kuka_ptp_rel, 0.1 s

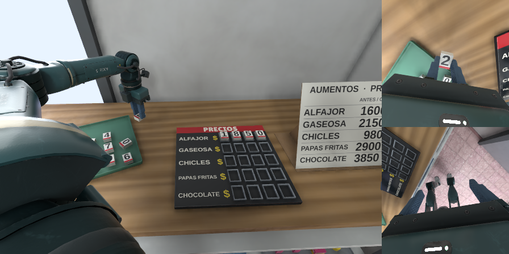R joints 112 38 -91 109 -69 96 -108, 396 -129 273, 0 0 -100, 0 -100 0, 110. L joints 81 79 -90 71 -88 80 -5, 418 595 76, 1 0 -100, 7 -100 0, 27. Torso joints 421. Base. Head 40 40. Camera 94 55 508, 59 49 -64, 64 -77 0

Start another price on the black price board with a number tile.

L: PTP_REL {A1 -0.05, A2 -1.46, A3 0.43, A4 3.22, A5 -0.89, A6 0.58, A7 7.82}
L: GRIP(0.8)
